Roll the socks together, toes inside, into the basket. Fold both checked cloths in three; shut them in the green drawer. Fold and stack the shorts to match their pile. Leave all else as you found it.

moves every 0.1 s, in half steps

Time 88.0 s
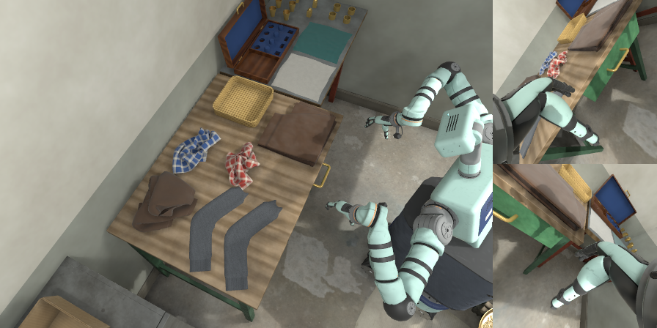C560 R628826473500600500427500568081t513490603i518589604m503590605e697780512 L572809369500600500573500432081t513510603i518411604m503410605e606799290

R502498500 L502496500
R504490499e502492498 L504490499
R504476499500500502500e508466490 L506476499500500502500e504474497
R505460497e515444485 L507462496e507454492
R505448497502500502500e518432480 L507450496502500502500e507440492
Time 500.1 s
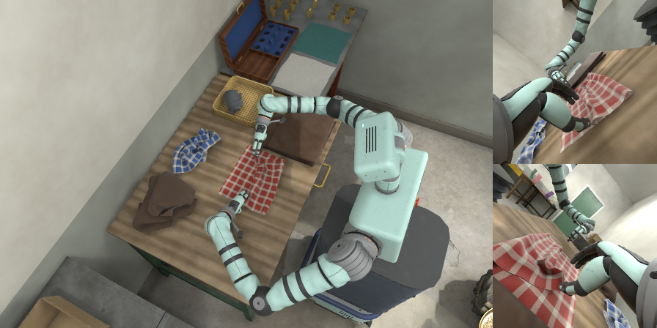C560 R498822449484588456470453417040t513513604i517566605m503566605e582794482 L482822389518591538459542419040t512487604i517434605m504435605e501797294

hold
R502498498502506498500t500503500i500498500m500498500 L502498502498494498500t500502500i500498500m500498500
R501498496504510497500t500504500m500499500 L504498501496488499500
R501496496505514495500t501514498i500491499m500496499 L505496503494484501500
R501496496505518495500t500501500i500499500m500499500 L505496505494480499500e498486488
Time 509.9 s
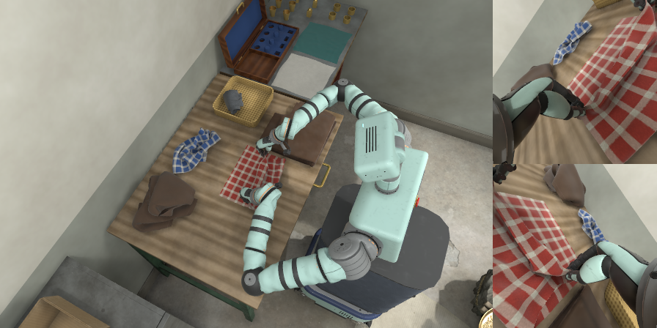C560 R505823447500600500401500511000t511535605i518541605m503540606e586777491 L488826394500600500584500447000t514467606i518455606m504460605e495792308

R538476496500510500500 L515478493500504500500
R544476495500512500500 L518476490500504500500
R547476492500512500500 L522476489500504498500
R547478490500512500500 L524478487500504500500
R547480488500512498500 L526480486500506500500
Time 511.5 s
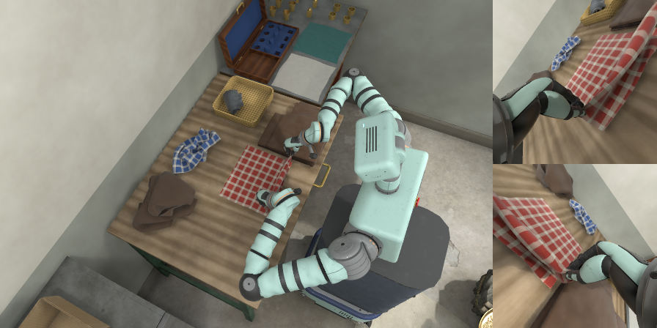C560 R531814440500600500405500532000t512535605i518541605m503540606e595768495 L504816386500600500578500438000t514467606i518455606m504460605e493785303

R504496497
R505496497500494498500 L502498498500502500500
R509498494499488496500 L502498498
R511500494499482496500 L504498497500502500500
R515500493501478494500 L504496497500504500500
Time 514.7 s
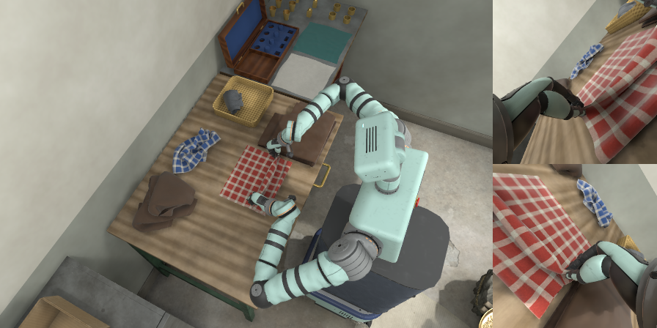C560 R516827447516599494408517534000t512536605i518541605m503540606e587775492 L492827392468592521577538450000t514467606i518455606m504461605e501801300

R496508503 L498506500
R500500500
hold
hold
R509490496500496502500 L505492497497502496500
R517484492501494504500 L511488496494504493500
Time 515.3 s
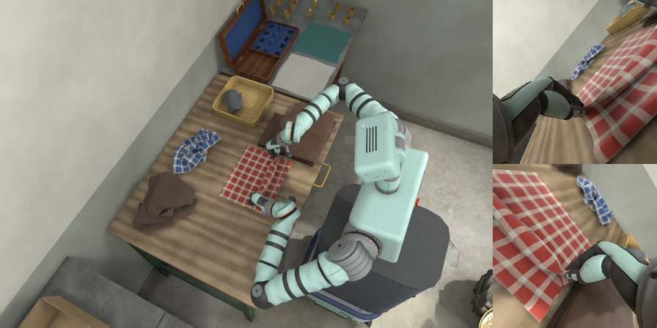C560 R516828447516599494408517534000t512536605i518541605m503540606e587775491 L492827392467592521577539449000t514467606i518455606m504461605e502801299

R524480489501490504500 L517484492491508488500
R530476486503488504500 L518480490488510484500
R533474483503486505500 L522480487486510482500
R535474482501484506500 L526478486486512481500e482462500
R537474482501484504500 L528480486484514481500
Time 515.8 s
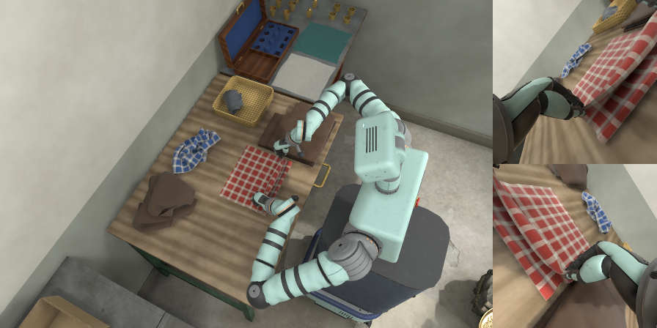C560 R523823443512599497404512524000t512536605i518541605m503540606e592772494 L497824389481597514577524440000t514467606i518455606m504461605e498794298

R539476480500482502500 L528482486484518483500
R539480480500478502500 L528482486487520486500
R539482480500478500500 L530484486487522488500
R537484480500478498500 L530486486487522488500
R533486481500480498500 L528488486490520490500
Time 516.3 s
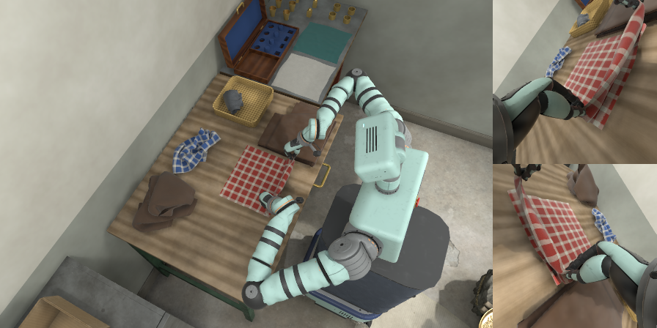C560 R534817438510599500401510504000t512536605i518541605m503540606e598769496 L506819385497600502565503424000t514467606i518455606m504461605e495786297

R527490484500484498500 L522490487492516491500
R520492490500488500500 L516492490492510493500
L509496494495506497500
R504498499 L504498497
R502498500
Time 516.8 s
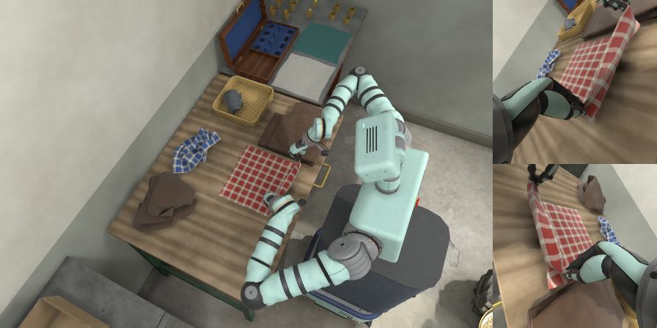C560 R538816435510599501401510495000t512536605i518541605m503540606e601768497 L510818383502600497558497418000t514467606i518455606m504461605e495783296

hold
hold
hold
hold
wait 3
R495502503500502500500 L496500501503496504500
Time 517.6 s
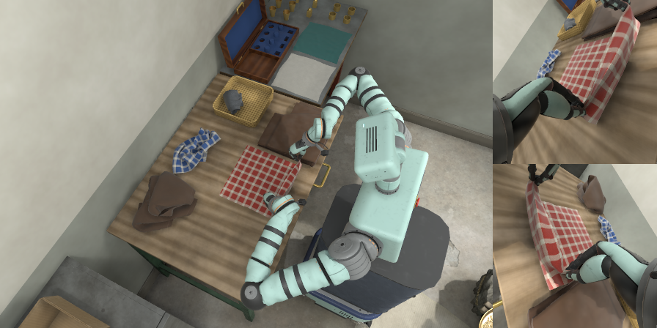C560 R538816435510599501401510495000t512536605i518541605m503540606e601768497 L510818383502600497558497418000t514467606i518455606m504461605e495783296

R489506506500506500500 L493506504505492505500
R482512510500512500500 L487510505508488509500
R476516513500516502500 L483512506510484510500
R473518516500516502500 L481516508513480512500
R469520519500516502500 L480516510513480514500
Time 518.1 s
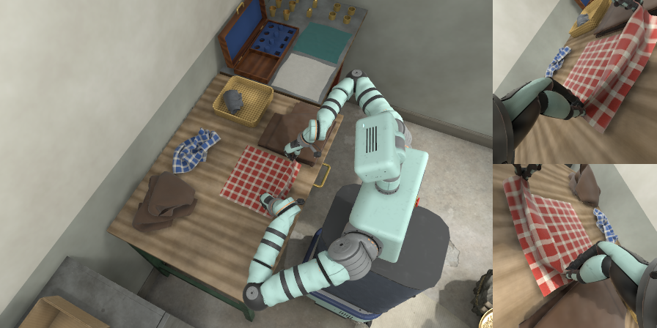C560 R533820438510600499401510506000t512536605i518541605m503540606e598771496 L505822385494600505568508427000t514467606i518455606m504461605e496789296

R469520519500518502500 L478514511513480514500
R469518517500518502500 L478516511513480514500
R467518517500518500500 L478514511513482516500
R467520517499518496500 L476514511514486518500
R467518517499516494500 L476514511514490518500
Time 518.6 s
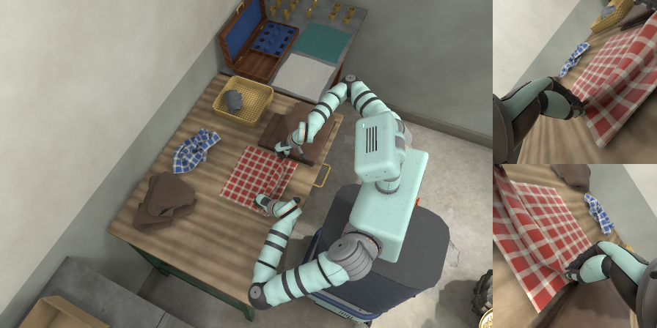C560 R523826443511599497403511523000t512536605i518541605m503540606e593775494 L498826389479597515577526441000t514467606i518455606m504461604e500798298

R465516518499516494500 L476514511514492518500
R467516517499516494500 L476512513514492518500
R470514514499514496500 L480510512512492516500
R478512513499510496500 L483508508509494512500
R484506510500508498500 L489504504506496509500
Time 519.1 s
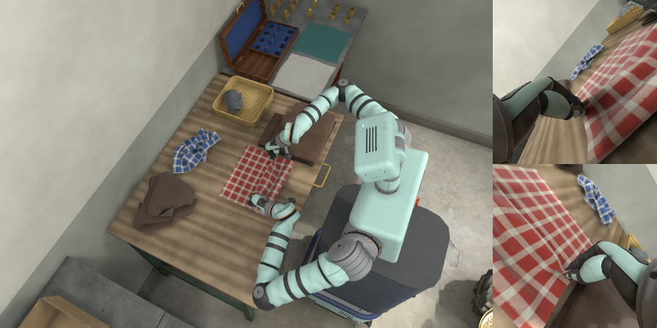C560 R514831448516598494408517535000t512536605i518541605m503539606e586778491 L491830392464590523576543450000t514467606i518455606m504461604e503804298

R493502504 L495500503503498505500
R500498500
L502498500
hold
hold
Rt503522489i498489494m501495496 Lt502474487i499515492m500503497
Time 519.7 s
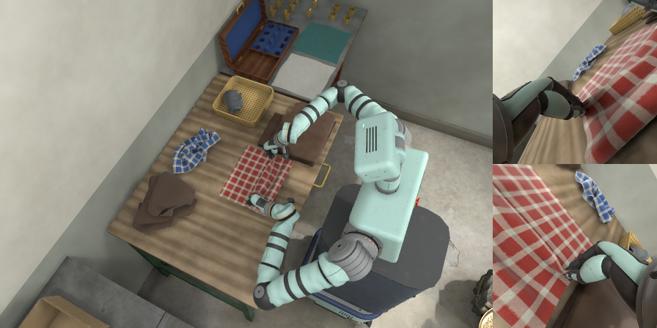C560 R513832449516599493409517537000t512536604i518541605m503539606e586778490 L490831393462589524575545452000t514467606i518455606m504461604e504804299

R500496500t501500498i500504499m500511500 Lt500495496i500499498m500490500
Rt500486500i499515501m500516500 Lt499511499i501488499m500485501
Rt499482501i497517501m501514500 Lt499514499i503487499m500487500
Rt500482501i498516500m501512499 Lt499515500i502487500m500486501
Rt500492500i498507499m501506499 Lt500507500i500495500m500493500
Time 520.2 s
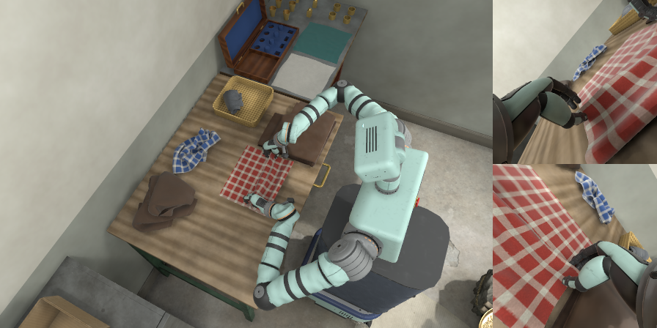C560 R513832449516599494409517537023t512521605i519557605m503556606e586778490 L490831393462589524575545452022t512478604i518442605m504445605e504804299

Rt500498500i499501500 Lm500496501
Rt500501500 L502496500
Lt500499500
R500496498 L502494500
hold
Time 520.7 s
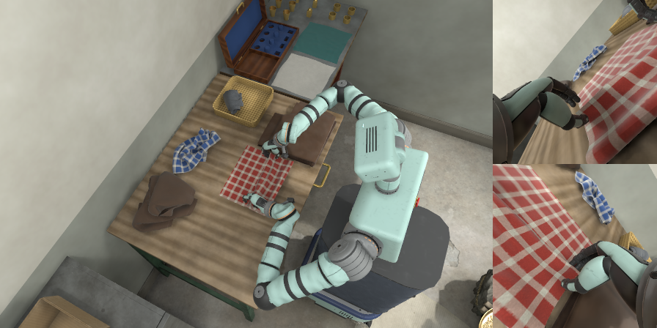C560 R513832449516599494409517537027t512520605i518559605m504559605e585778490 L490830393462589524575545452026t513480604i517441605m504441606e504804299

R500496500
L502496498
R500496500
hold
R502496500
R502496500
hold
R500496500 L502494500
R496486503500500502500 L498486502499500496500
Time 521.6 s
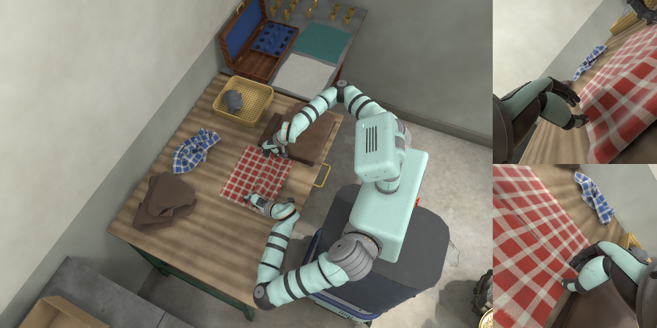C560 R512831449516599494409517537026t512520605i518558605m504559605e585778490 L490830393462589524575545452026t513480604i517441605m504441606e504804299

R489476506503502504500 L495476503494500491500e484478512
R480470510504502507500 L489468504491500486500
R474468514504502509500 L482466510488500482500
R469478519504502509500 L475476516486498481500
R464490522504502509500 L463488520485498479500
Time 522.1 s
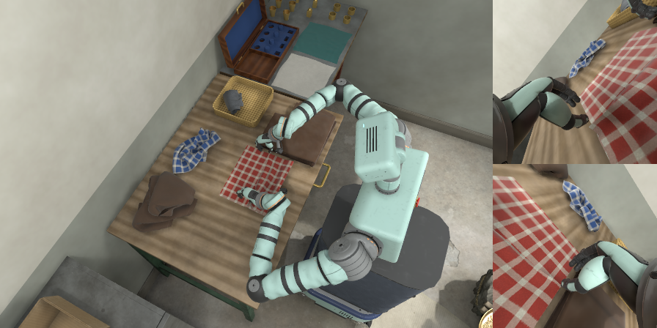C560 R504825453509600496408509539026t512520605i518558605m504559605e584776490 L484824396477596514581527449026t513480604i517441605m504441606e499797304

R460496523504502509500 L450496527487496476500
R460498525504502509500 L441496531487496478500
R462498524504500507500 L436498534488496480500
R464498522504500507500 L434500534490496482500
R469498517504502507500 L443502530493498487500e491478547
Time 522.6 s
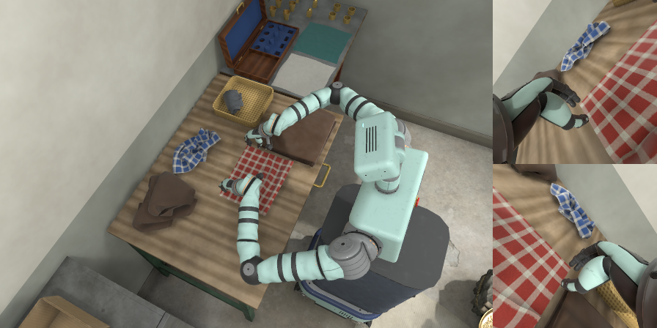C560 R493825460502600499408502540026t512520605i518558605m504559605e580778487 L468825404497600502586504450026t513480604i517441605m504441606e494791316

R478498513 L458502523494498491500
R489496506501500504500 L478500511
hold
hold
hold
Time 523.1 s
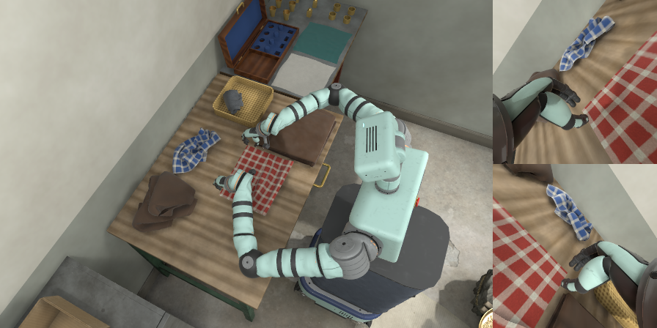C560 R490825461500600500408500540026t512520605i518558605m504559605e579778486 L463825407500600500587500450026t513480604i517441605m504441606e493788321

R502516500500502500500 L499516496500498500500
R500534502500504500500 L497534495500496500500
R500540502500506500500 L497540495500496500500
R500536500 L499538494500496500500
R502522498 L501522496
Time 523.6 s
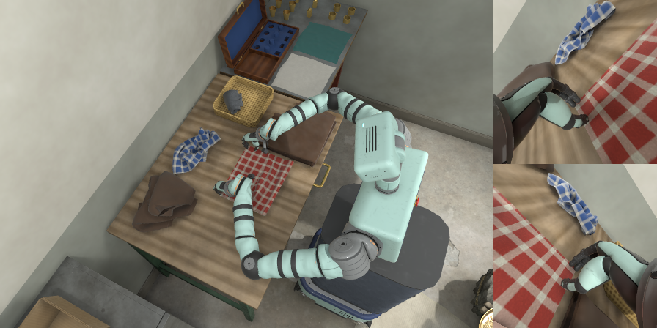C560 R490835462500600500410500543026t512520605i518558605m504559605e579783485 L462835406500600500588500453026t513480604i517441605m504441606e495792320

hold
hold
hold
R502498500 L502500500
R502502500 L502502500
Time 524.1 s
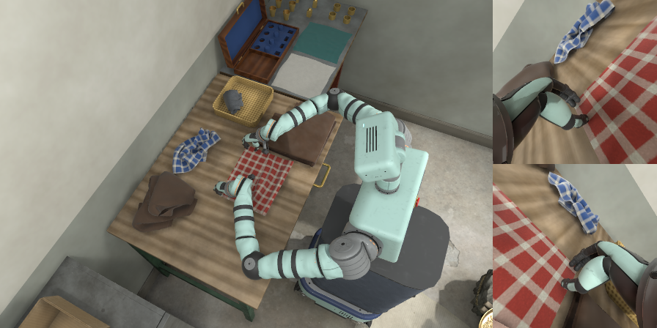C560 R490835462500600500410500543026t512520605i518558605m504559605e579784485 L462835406500600500588500453026t513480604i517441605m504441605e495793320

R502502500 L502502498
R502504500 L502504498t500498500m500502500
Lt500493499i500503500m500503499
Lt501489498i500506499m500504499
Li500506499m500504499
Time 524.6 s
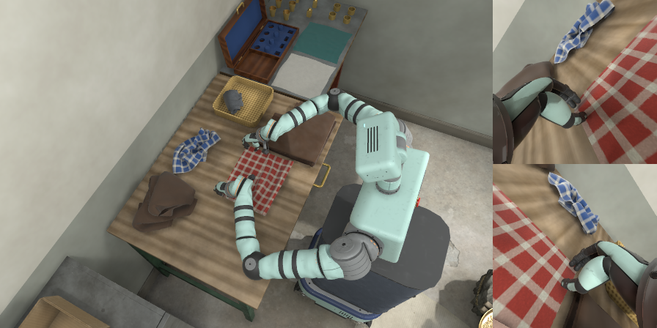C560 R490835462500600500410500543026t512520604i518559605m504559605e579784485 L463835406500600500588500453016t513473603i517445604m504444604e495793320

Lt500496499i500503500
Ri500499500 Lt500501500m500501500
R504504499t500505500i500495500m500496500 L504502497t500493498i500506499m500504500
R507502496 L507502496t502482493i500513496m500507498
R509502496t500505500i500494500m500496500 L509504496t503476488i499517493m500510496
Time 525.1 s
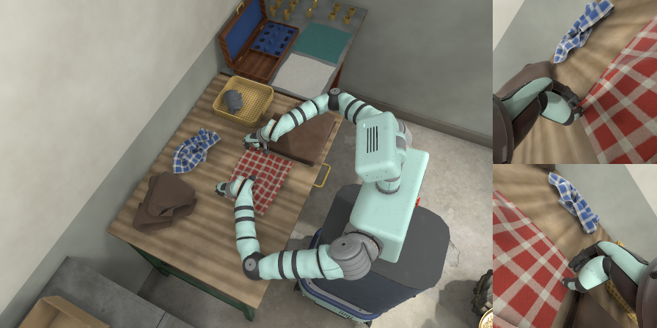C560 R491835461500600500410500543021t512522605i518556606m504556605e579784485 L463836405500600500588500453001t514464601i518452603m504449603e495794320

R509502496t500505500i500494500m500496500 L507502496t502480490i499514494m500508497
R509504496t500504500i500494500m500496501 L507502494
R507504496t500504500i500494500m500496501 L507502494t503481490i501514494m500507498
R507504496t500504500i500494500m500495500 L507504494t503481490i501515494
R509504496t500504500i500493500m500494500 L507504496t503480489i500516493m501508497
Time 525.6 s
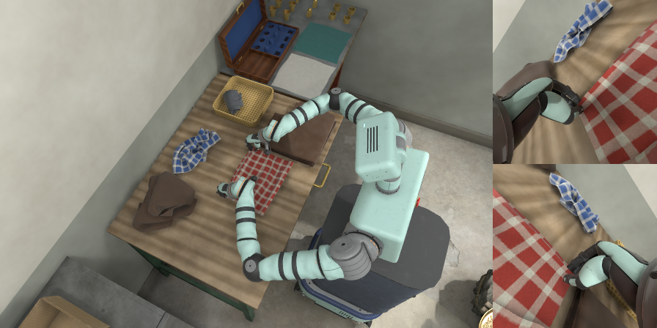C560 R492835461499600500410499543007t513529605i518547606m504549605e580784485 L464836404500600500588500453000t514462601i519452603m503453603e495794319

Rt500505500i500493499m500494500 L507506496i498516493m501508497
R505504497t500505500i500492498m500495500 Lt502479489
Rt500506500m500494500 L504504499i497516493m500508497
Rt500502499i500497499m500494499
R502506500t500501499m500494499 Lt502478488i497517492m500509496
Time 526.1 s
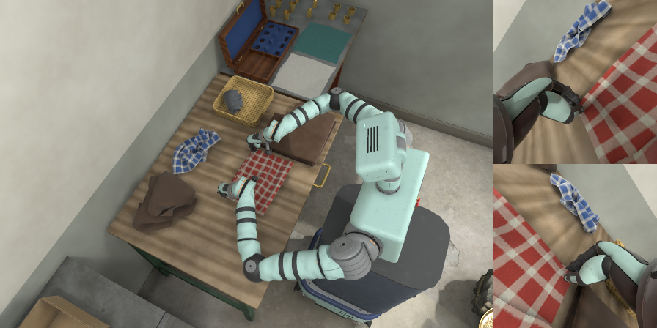C560 R493835460500600500410500543000t513531605i518543606m503542606e580784486 L465836404500600500588500453000t515462601i519452604m504453604e496794319

Rt501512496i499491497m500496498 Li498518492
Rt502525491i498484493m501494496
Rt504535482i496477487m501490493 L502506498
Rt505536481i496476487 Lt503477487i500519491m501509496
R502504500 L502506498
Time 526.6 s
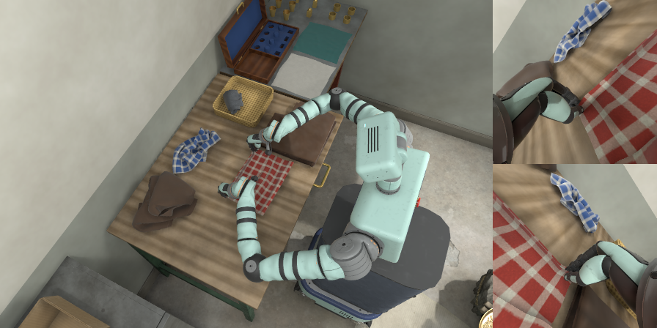C560 R493835460500600500410500543000t513532605i518542606m503542605e580784486 L465835404500600500588500453000t514463602i517452604m504454604e496794319

R504500499502502500500 L504502497500500500500t503476487
R507496496502502502500 L507496496500500502500
R509490496503500504500 L511490496501500504500m499510495
R511482496503500505500 L513482493503498505500t502475486i498519491
R513478493503500505500m501489494 L512478491503498505500
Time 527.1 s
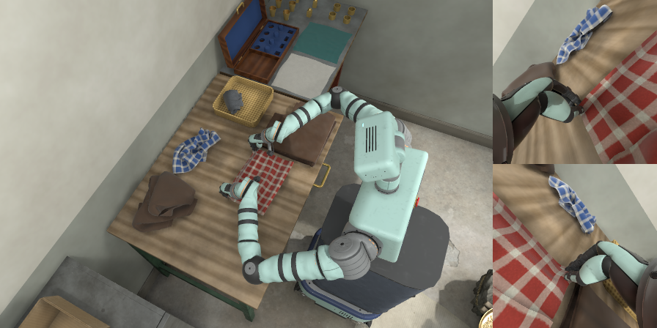C560 R495833460497600502410496544000t513532605i519542606m503542605e582784487 L467833403496600502589504454000t514463602i518453605m503454605e496794317

R512480491501500504500 L513478493501500504500
R509484494501500504500 L511484496501500504500t503474485i499520490m501510495
R505490497 L505488497m501510495
R504494499
Lm500511494
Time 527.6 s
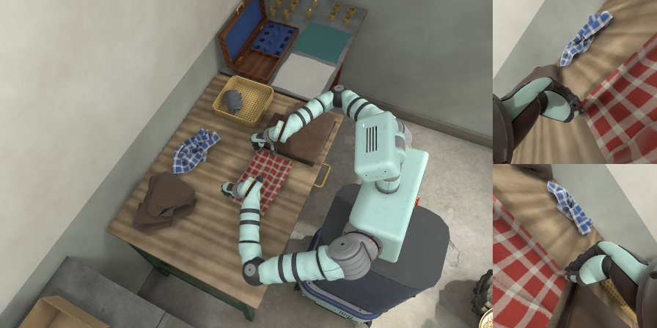C560 R496830459494600503410494544000t513532605i519542606m504541605e583783488 L468830403494600502588506454000t514463603i517453605m504455605e495793316

hold
hold
hold
R507490494502500502500 L509492496502502502500
R514484491 L515484493
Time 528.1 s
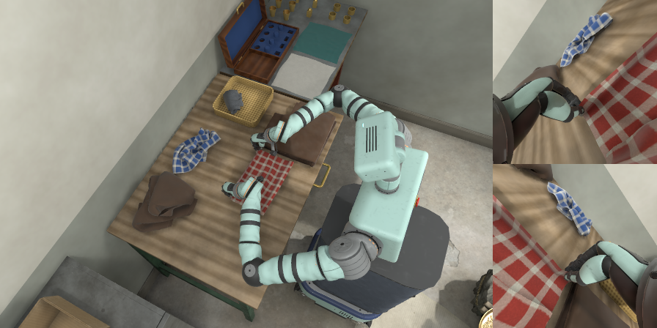C560 R497829458494600504410493544000t513532605i519542606m504541605e583783488 L469829402493600503588507453000t514464603i517453605m505456604e495794315

R522476487501498504500 L520476488500502502500
R527472484501498504500 L526472486501502504500
R531470483503498504500 L532470485503502504500
R533468483503496504500 L535468482503504504500
R535470482501494504500 L537470480503504504500
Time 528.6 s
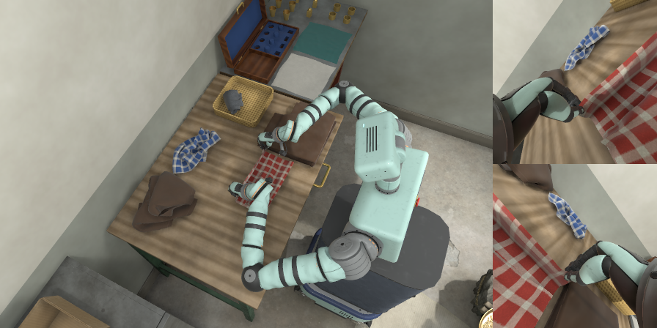C560 R505822454489599505410488541000t513532605i519542606m504541605e588780491 L477822398490599506587512451000t514464603i517453605m505456604e495792311

R538474478501494506500 L539474480503506505500
R539488480504494507500 L539488480504508507500
R539506480504492507500t505535480 L539506480504508507500
R539518480504490509500 L539518480504508507500
R539524480504492509500 L539524480506508509500
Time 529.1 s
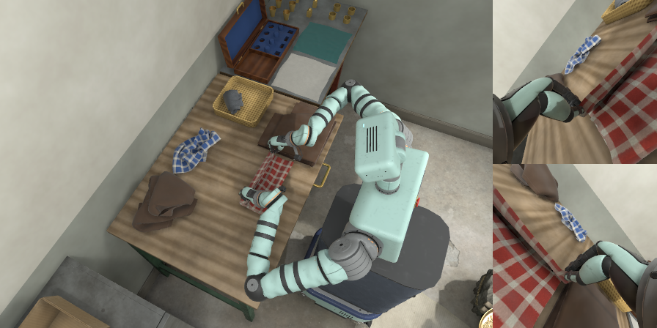C560 R515822449481598507408479534000t513532605i519542606m504541605e595781493 L487823393483598511582520446000t514464603i517453605m505455604e497794304

R541526479504492509500e528518504 L539526480506508509500e514518470
R539524480504492509500 L539524480506508509500
R535522482502492508500 L537522482506508507500
R532520485502492508500 L533520483505508505500
R526516486501494506500 L526516486505506505500
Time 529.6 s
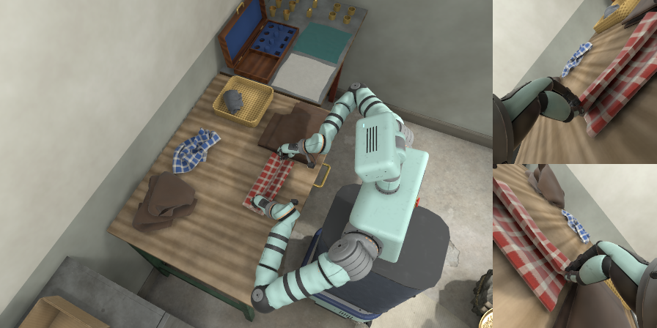C560 R524829445473596508408472527000t513532605i519542606m504541605e603787494 L496829389478596517576528442000t514464603i517453605m505455604e502800296

R520512488501496504500 L518512490503504504500
L509504494
R504500499
hold
L502498500
hold
R505498497500498500500 L504498497500502500500
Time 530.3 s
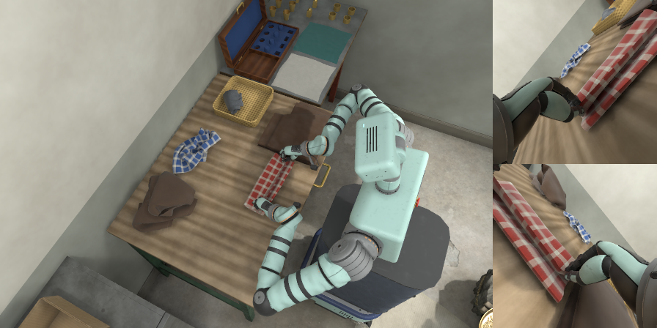C560 R526831443471595508408470525000t513532605i519542606m504541605e605788494 L498831388476595519575530441000t514464603i517453605m505456604e503801294

R509498494500494498500 L507498496498504498500
R513500493499490494500 L511500494497506496500
R517500492499490494500 L511500494497508496500
R518500490499488494500 L513500493497510496500
R518502490498488492500 L513500493497510496500
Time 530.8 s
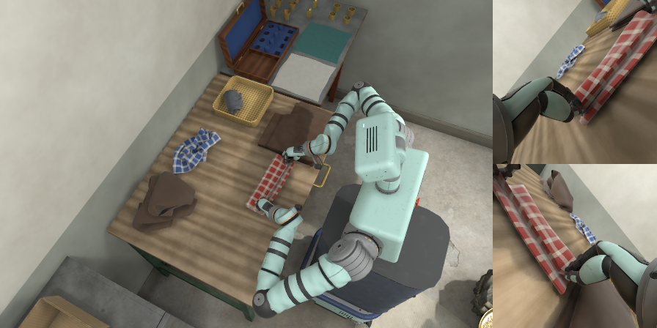C560 R529831442474596505405473519000t513532605i519542606m504541605e608786495 L500831387480596518572527436000t514464603i517453605m505455604e503799292

R515500493499490494500 L511500494495508497500
R511498494499494496500 L507498494497504496500
R507498496 L504498497500502498500
R504498499502498498500
hold
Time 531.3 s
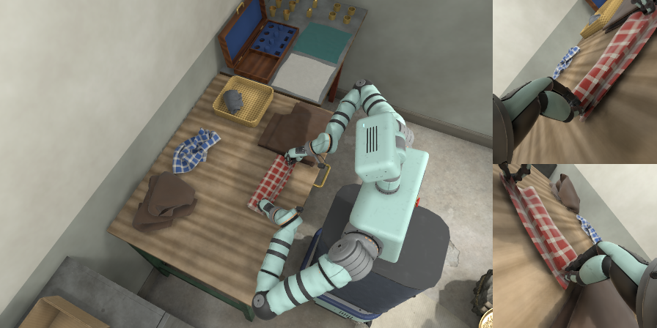C560 R532832440478598503403478512000t513532605i519542606m504541605e608784496 L502832386483597517569524432000t514464603i517453605m505455604e503798291

R500498500500500500500
Rt505534481
R502496500t503524488i497485493m500496496 L502496498t502483491i500513494m499505497
Rt501504497i499503499m499509500 Lt500502499i501498499m499494500
Rt500488499i500515500m499513500 L502496500t499515501i501488500m498487500
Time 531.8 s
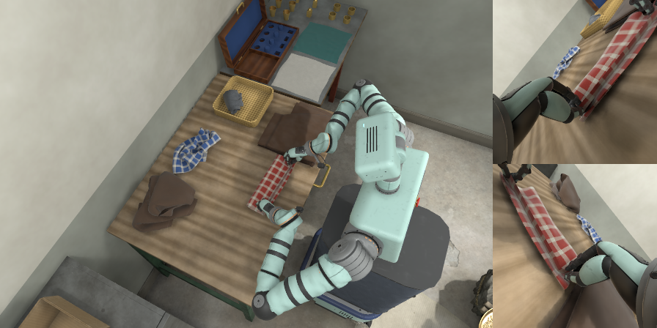C560 R532832440478598503403478512000t513533604i519545606m504546605e609784496 L502832386483597517569524432001t514465603i518452604m504452604e503798291

Rt500485500i499517500m499513500 Lt499518502i500487501m499485501
Rt500485500i499516499m500512500 Lt499516502i500489501
Rt500493500i499507499m500507500 Lt500507501i500496501m500496501
Rt500498500i500501500 Lt500502500i500499500
R502496498
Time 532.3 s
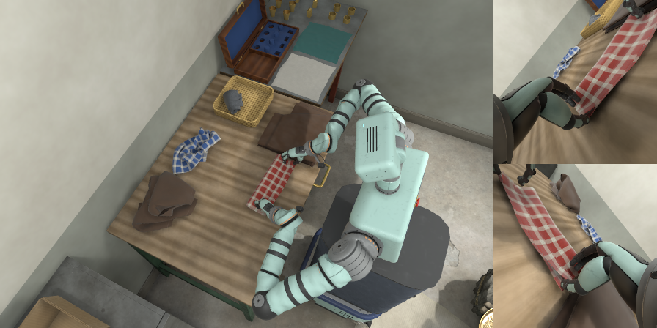C560 R532832440478598503403478512029t513518604i518560605m503560605e609784496 L502832386483597517569524432029t513481605i518440605m504440606e503798291

R504496497 L504496497
Rt500501500
R504494499 L504496499
L504494499
R502496498
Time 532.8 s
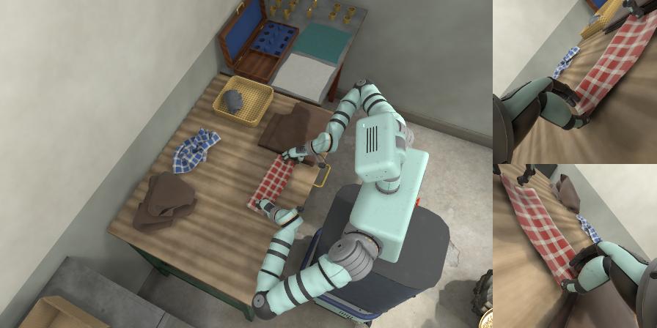C560 R532831440478598503403478512028t513519604i518559605m503560605e609783496 L503831386483597517569524432028t513481605i518440605m504440606e503798291

R502496498
hold
hold
R502480498499496496500 L504480497498504498500
R504464499499492494500 L503464495493508495500e480462502
R504456499500488492500 L501456496492512493500e476446501
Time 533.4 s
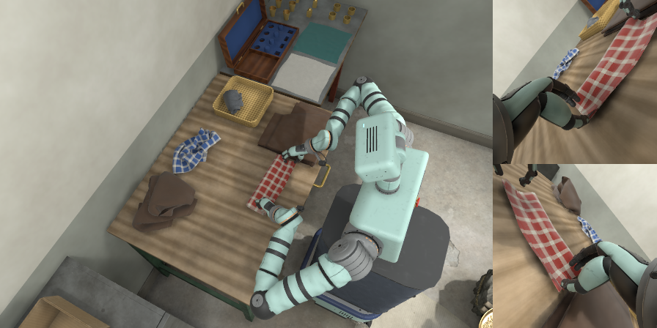C560 R533827440480598502402480509028t513519604i518559605m503560605e608779497 L503828385485598515567521429028t513481605i518440605m504440606e501794291

R500452500500484490500 L499452496492518493500
R496452503500480492500 L495452497493522495500
R495456505501476494500 L491456498495526497500
R491460508499474494500 L486460501495528497500
R486462511499474496500e506454501 L482464504495526497500
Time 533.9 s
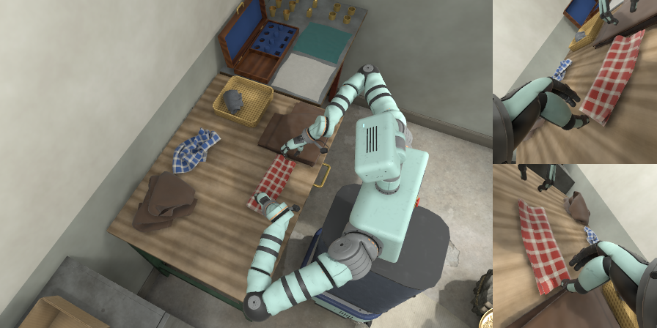C560 R531816441488599499401488489028t513519604i518559605m503560605e610765499 L501816385492599511551514415028t513481605i518440605m504440606e497778288

R479468515501474496500e500458502 L475468505495526497500
R475474518501476496500 L471472506495526497500
R473478518500478498500 L467478509498526498500
R473484516500478498500 L468484511498524498500
R477490515500482498500 L473490510498518498500
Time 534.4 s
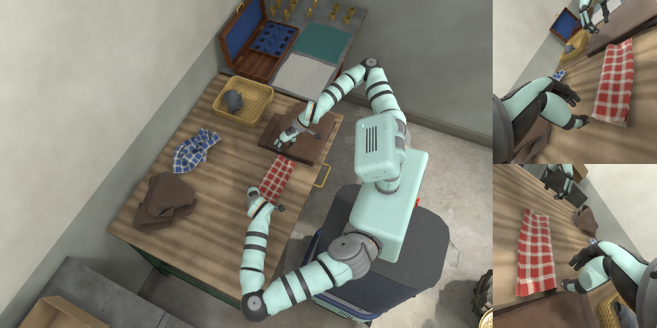C560 R524810446492600497406491467028t513519604i518559605m503560605e609757498 L493810387497600509529509405028t513481605i518440605m504440606e496771287

R482494512500488498500 L481494506498512498500
R491496506 L491496504500506500500
hold
hold
hold
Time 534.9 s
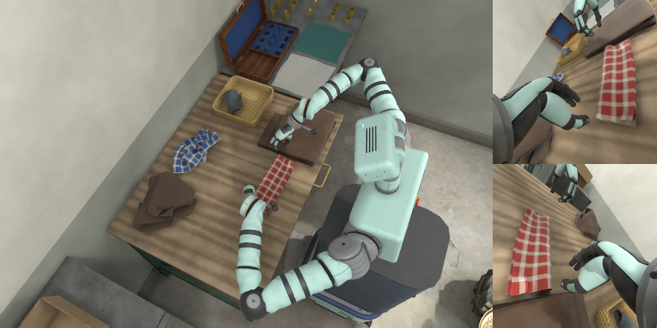C560 R522809447493600496408492462028t513519604i518559605m503560605e607757498 L490810388498600508523509403028t513481605i518440605m504440606e495770288

R505500493500504500500t500502500i500497500m500498500 L506500501498496500500t500497500i500502500m500504500
R506504489502510500500t500504500i500495500m500495500 L511502504498490500500t500495500i500504500m500506500
R507506486502516500500i500495500 L516504507500484500500t500495500i500504500m500506499
R508510482500522498500t500504500i500495500m500495500 L520510508500478498500t500495500i500504500m500505499
R510514479500526498500t500503500m500495500 L521514510498474498500t500496500i500504500m500503500
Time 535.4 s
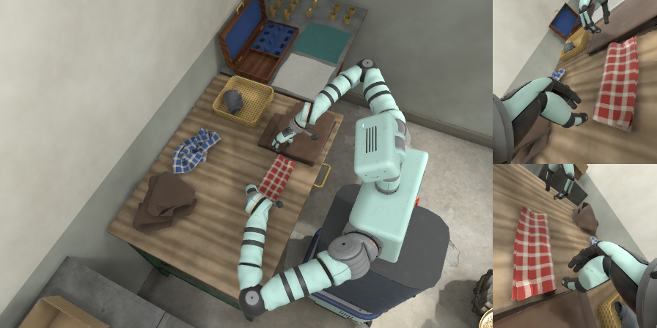C560 R523811445493600498404493473019t513523604i518554606m503555605e605759498 L493811390498600507535507407018t513476605i518444605m504447605e494772291

R508518480502526500500t500503500 L521518510498474500500t500498500i500501500m500501500
R506522482502526500500t500499500m500501500 L521522510498474500500t501488497i500508498m500504499
R508526482500528498500t500507498i499494498m500498499 L519524510498472500500t500498500i500501500m500501500
R506526482500528498500t500501500i500499500m500499500 L518528508498472500500t500490497i500506498m500504499
R506528482502526498500t500504499i500497499 L518528508500474500500t499504501i500498501m500498501
